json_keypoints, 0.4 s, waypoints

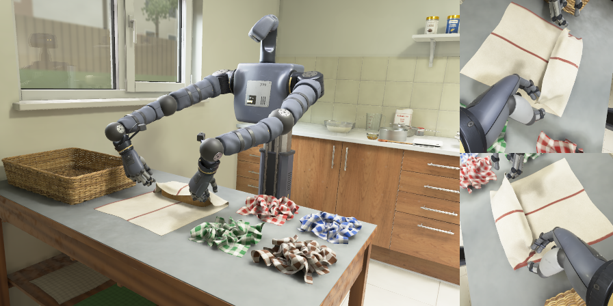R 563 -213 74, -75 0 -67, 50 67 -55, 27, tips 15 26 124, 24 68 125, 6 68 125, -10 40 66, -22 39 60. L 565 82 73, -74 0 -67, -49 67 55, 27, tips 15 -26 124, 24 -67 126, 6 -68 126, -10 -40 66, -22 -40 60. Base. Camera 1492 786 463, -81 -55 -21, -56 82 4
{"right": {"points": [652.4, -213.2, 154.2, 551.4, -228.7, 87.2, 574.6, -197.3, 61.3], "thumb": [14.9, 26.1, 124.5], "index": [23.6, 67.8, 125.3], "middle": [6.1, 67.9, 125.1], "ring": [-9.9, 40.1, 66.2], "little": [-21.5, 39.1, 59.6]}, "left": {"points": [654.4, 81.4, 153.5, 553.6, 97.6, 86.3, 576.5, 66.1, 60.4], "thumb": [14.8, -25.9, 124.3], "index": [23.8, -67.4, 125.5], "middle": [6.4, -67.9, 125.6], "ring": [-10.3, -40.5, 66.0], "little": [-21.6, -39.5, 59.7]}, "base": [0.0, 0.0, 0.000]}

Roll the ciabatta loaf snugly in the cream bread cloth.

{"right": {"points": [630.0, -211.7, 200.8, 542.4, -224.0, 116.3, 572.1, -194.5, 94.4], "thumb": [14.9, 25.4, 124.3], "index": [23.7, 68.0, 125.3], "middle": [6.1, 67.7, 125.0], "ring": [-10.1, 40.4, 65.4], "little": [-21.5, 39.1, 59.8]}, "left": {"points": [642.0, 94.9, 200.7, 555.1, 110.5, 116.1, 582.8, 79.2, 94.8], "thumb": [14.7, -25.9, 124.3], "index": [23.6, -66.5, 125.0], "middle": [6.5, -68.4, 125.9], "ring": [-10.3, -40.6, 66.0], "little": [-21.4, -39.5, 59.8]}}
